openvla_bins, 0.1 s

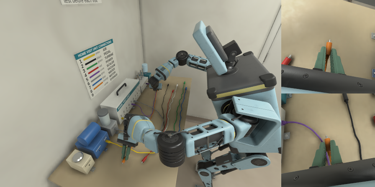R 163 -42 1262, 27 27 92, 95 10 -31, 12. L -87 353 716, -17 98 -6, -93 -14 35, 12. Base. Camera 729, -9 -83 -56

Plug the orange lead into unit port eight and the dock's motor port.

126 121 124 127 116 120 1 129 117 129 131 133 132 0 128 128 128
